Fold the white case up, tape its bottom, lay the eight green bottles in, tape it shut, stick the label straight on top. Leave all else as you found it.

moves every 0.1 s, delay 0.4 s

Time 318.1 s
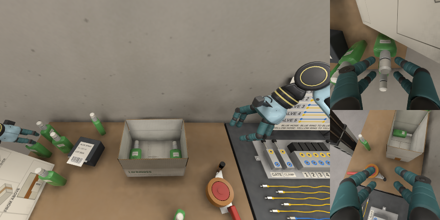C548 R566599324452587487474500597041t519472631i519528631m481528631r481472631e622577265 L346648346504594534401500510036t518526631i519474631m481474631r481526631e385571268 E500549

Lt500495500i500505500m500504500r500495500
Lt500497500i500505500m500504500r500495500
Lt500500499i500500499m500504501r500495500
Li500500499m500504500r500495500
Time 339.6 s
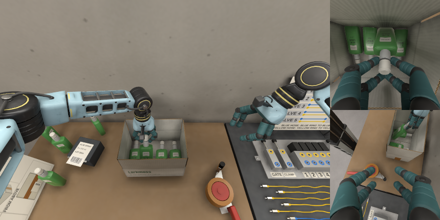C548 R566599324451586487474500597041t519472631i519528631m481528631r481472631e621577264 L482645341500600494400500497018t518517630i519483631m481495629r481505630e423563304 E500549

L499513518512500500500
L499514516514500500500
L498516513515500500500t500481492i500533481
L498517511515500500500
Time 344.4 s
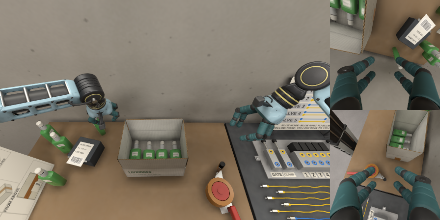C548 R566599324451586487474500597041t519472631i519528631m481528631r481472631e621577264 L434620354482594530407494463044t519530631i519470631m481470631r481530631e391550284 E500549

L421511507504486504500
L422513507505485504500
L422514507505485504500
L422514508506485504500
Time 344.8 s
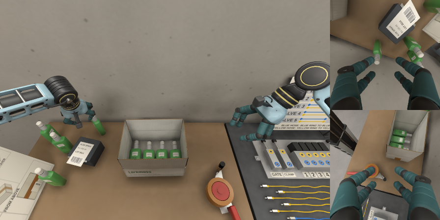C548 R566599324451586487474500597041t519472631i519528631m481528631r481472631e621577264 L407623357475592529415493448044t519530631i519470631m481470631r481530631e386551276 E500549

L422515508506484504500
L423516509508482505500e508507514
L424517511510479506500e513512519
L430516512512477506500e518516526
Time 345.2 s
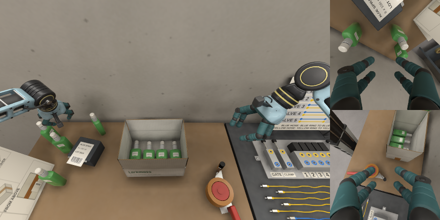C548 R566600324452586487474500597041t519472631i519528631m481528631r481472631e621577265 L379628360466589529426493433044t519530631i519470631m481470631r481530631e384554272 E500549

L452511508509483505500
L476505504
L494500500502497502500
hold
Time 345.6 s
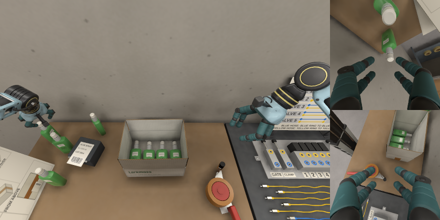C548 R566599324452587487474500597041t519472631i519528631m481528631r481472631e622577265 L353634363455585528444497417044t519530631i519470631m481470631r481530631e388557278 E500549

hold
L499518501501501500500
L497535503501502500500
L497538503
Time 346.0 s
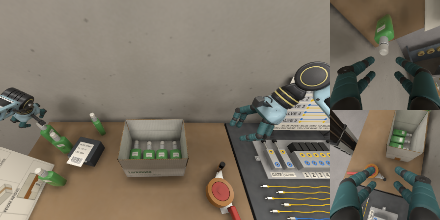C548 R566599324452587487474500597041t519472631i519528631m481528631r481472631e622577264 L346636364450582527451500413044t519530631i519470631m481470631r481530631e390559280 E500549

L499525501
L500511499
L501503498
hold
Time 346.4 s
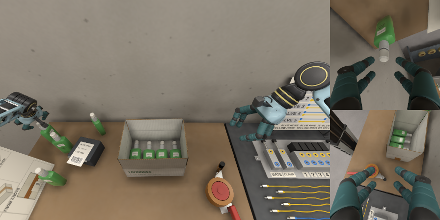C548 R566599324452587487474500597041t519472631i519528631m481528631r481472631e621577265 L345644365451582529450500413044t519530631i519470631m481470631r481530631e394565284 E500549

hold
hold
hold
hold
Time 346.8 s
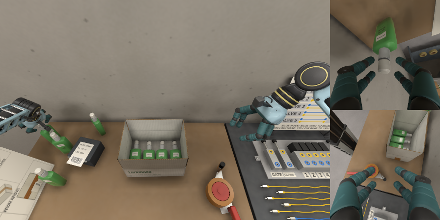C548 R566599324452587487474500597041t519472631i519528631m481528631r481472631e622577264 L345647366451582529450500414044t519530631i519470631m481470631r481530631e395567285 E500549

hold
L501498498
L502498498
hold
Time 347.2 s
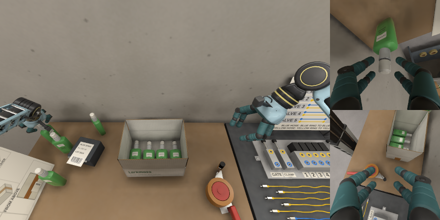C548 R566600324452586487474500597041t519472631i519528631m481528631r481472631e621577264 L345648366451582529450500414044t519530631i519470631m481470631r481530631e395567285 E500549

hold
hold
L502499498t500495500i500505500m500505500r500495500
L504499498
Lt500495500i500505500
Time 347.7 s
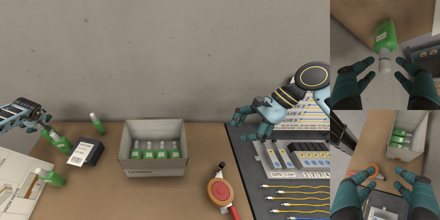C548 R566599324452586487474500597041t519472631i519528631m481528631r481472631e621577264 L346647366451582529450500414044t519530631i519470631m481470631r481530631e395567285 E500549

Lt500495500i500505500m500504500r500495500
Lt500495500i500505500m500504500
Lt500495500i500505500m500504500r500496500
Lt500495500i500505500m500504500r500496500
Lt500495500i500505500m500504500r500496500
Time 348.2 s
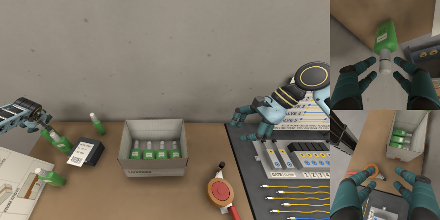C548 R566599324452586487474500597041t519472631i519528631m481528631r481472631e621577264 L346647366451582529450500414034t519525631i519475631m481475631r481526631e395566285 E500549

Lt500501500i500505500m500504500r500496500
Lt500501500i500499500m500504500r500496500
Li500499500m500504501r500496501
Lm500504501r500496501
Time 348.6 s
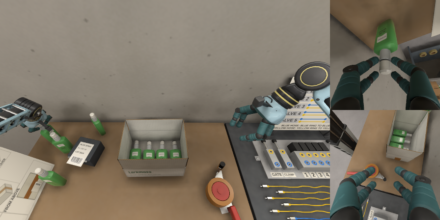C548 R566599324452586487474500597041t519472631i519528631m481528631r481472631e621577264 L346647366451582529450500414023t519519631i519480631m481479631r481521631e395566285 E500549

Lm500505500r500495500
Lm500506500r500494500
Lm500506500r500494500
Lm500505500r500494500
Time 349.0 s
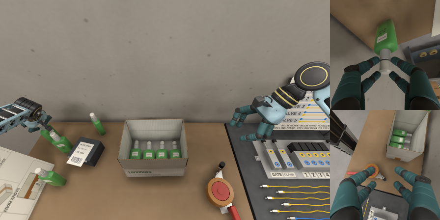C548 R566600324452586487474500597041t519472631i519528631m481528631r481472631e621577264 L346647366451582529450500414024t519520631i519480631m481484631r481516631e395566285 E500549

Lm500506500r500494500
Lt500498499i500503499m500502499r500498499
Lt500495499i500508498m500506497r500494497
Lt500492497i500513495m500510494r500490494
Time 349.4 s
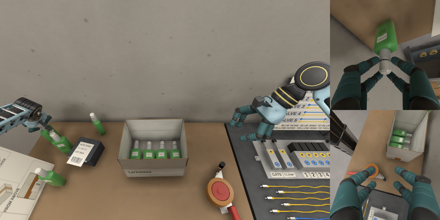C548 R566599324452586487474500597041t519472631i519528631m481528631r481472631e621577264 L346647366451582529450500414024t519520631i519480631m481490631r481510631e395566285 E500549

Li500512496
Lt500490497i500515495m500513494r500487494
L501497498t500483493i500525489m500522487r500478487
L501496498t500478490i500532483m500528481r500472481
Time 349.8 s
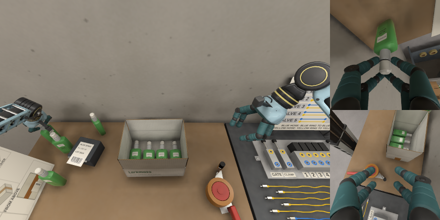C548 R566599324452586487474500597041t519472631i519528631m481528631r481472631e621577264 L346647366451582529450500414021t519519631i519482631m481494630r481506630e395566285 E500549

L501492498m500528481r500472481
L501486498
L501475498
L502463500500501500500
L510449510500505498500
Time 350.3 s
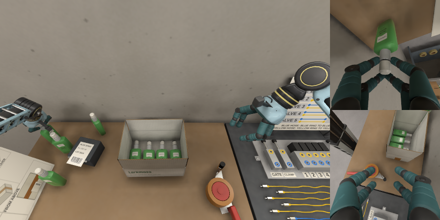C548 R566599324452586487474500597041t519472631i519528631m481528631r481472631e622577264 L346647365451582529450500414018t519517630i519483631m481495630r481505630e394566284 E500549

L521440521501511496500
L535437527501520492500
L546439527502528489500
L556445522501533487500
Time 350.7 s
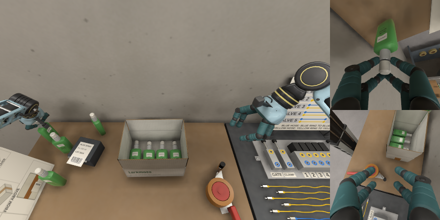C548 R566599324452586487474500597041t519472631i519528631m481528631r481472631e622577264 L347638366451582529449500414018t519517630i519483631m481495630r481505630e390560281 E500549

L563450516500534486500e495484494
L569457511499533487500e499487499
L573462508498532487500e503490504
L576467505497531488500e506492509
